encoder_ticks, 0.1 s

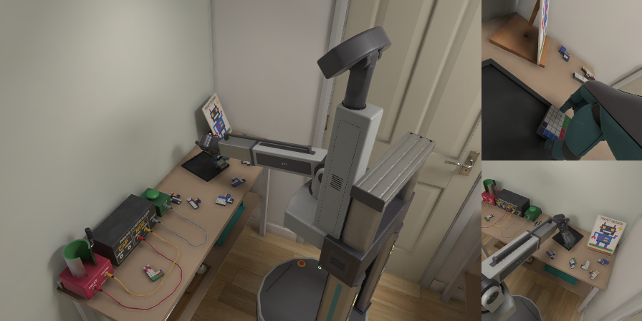R joints -11 79 162 -37 -87 104, 687 13 31, 0 0 -100, 3 -100 0, 27, tips 15 12 123, 16 76 123, 7 33 70, -8 28 64, -17 31 56. Torso joints 703. Base. Camera -411 1045 1227, 53 -58 -62, -73 -68 1
1921,2947,162,1633,1062,3232,27,15,12,123,16,76,123,7,33,70,-8,28,64,-17,31,56,703,0,0,2048

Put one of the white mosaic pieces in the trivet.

1921,2947,162,1632,1062,3232,29,15,10,123,16,77,123,7,33,70,-7,28,64,-16,31,56,703,0,0,2048
